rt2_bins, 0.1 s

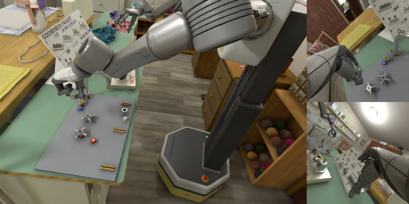R 698 -208 1031, 27 55 -79, 35 71 62, 104, tips 9 -10 133, 25 112 135, 6 113 135, -11 113 131. L 625 492 1016, 1 0 -100, -100 -5 -1, 9, tips 17 -33 122, 18 -70 123, 7 -48 70, -11 -46 62. Base. Camera 266 935 1479, 11 -75 -66, -96 -25 12

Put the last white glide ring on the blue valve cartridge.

0 128 128 128 128 128 128 0 128 128 128 128 128 128 128 128 128 128 128 128 128 106 135 129 128 123 255 128 128 128 128 128 128 128 128 128 128 128 128 128 128 128
